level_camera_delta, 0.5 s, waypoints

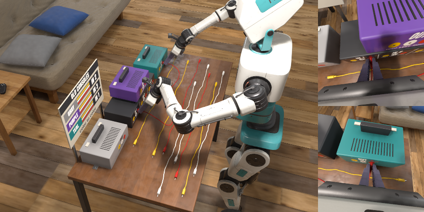R 39 1285 1723, -47 87 15, 31 0 95, 11. L -107 1285 1289, -48 87 15, 31 0 95, 11. Base. Camera 1343, 0 70 72, 100 1 0

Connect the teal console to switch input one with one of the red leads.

R501499499500500501511 L498498501500500500511 B499500500
